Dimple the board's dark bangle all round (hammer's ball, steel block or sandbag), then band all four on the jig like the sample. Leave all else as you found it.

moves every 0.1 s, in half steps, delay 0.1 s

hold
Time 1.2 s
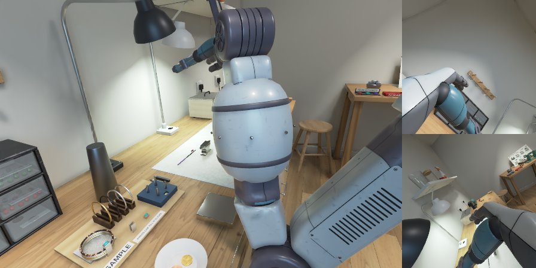C522 R499511405428536560564500577119t521486652i530630654m506630655e536602323 L421554247500494600592540503119t521513652i530370654m506370654e539575134

hold
Li501500500m501500500
Li503500500m502500500
Lm503500500
Li503499500
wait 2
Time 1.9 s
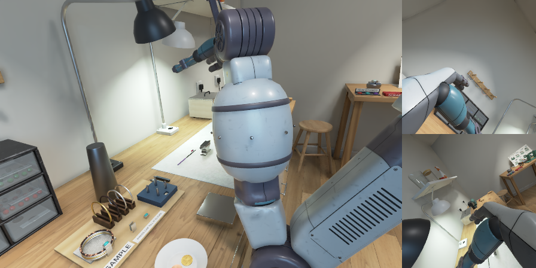C522 R499511405428536560564500577119t521486652i530630654m506630655e536602323 L421554247500494600592540503119t521514652i533371654m508370654e539575134

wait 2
Rt509505502i500504498m500501500
Rt546532501i502518492m500511498
Rt572569484i504529484m500528494
Rt564600459i506536476m500542485
Rt516608442i506530475m501545475
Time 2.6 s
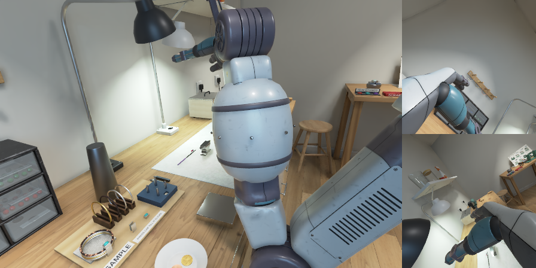C522 R499511405428536560564500577110t565514653i532646646m506642653e536602323 L421554247500494600592540503119t521514652i534370654m509370654e539575134

Rt481580453i504521480m501531478
Rt476540476i502507493m501512490
Rt487511495i500499500m500500499
Rt497501500i498477513m500484512
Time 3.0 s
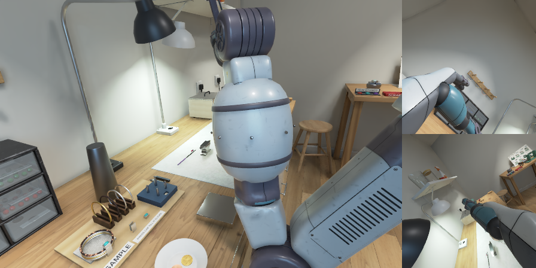C522 R499511405428536560564500577040t585620596i537673625m506686629e536602323 L421554247500494600592540503119t521514652i534370654m509370654e539575134

Rt503497502i497449514m500456518
Rt503496503i497437503m500434510
Rt505494504i498452492m500442499
Rt504496501i499477491m500463490
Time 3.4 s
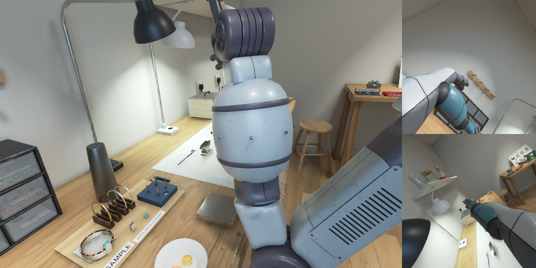C522 R499511405428536560564500577000t580622596i534624640m507642648e537602323 L421554247500494600592540503119t521514652i534370654m509370654e539575134

Rt503498500i500493495
Rt502499500
hold
hold
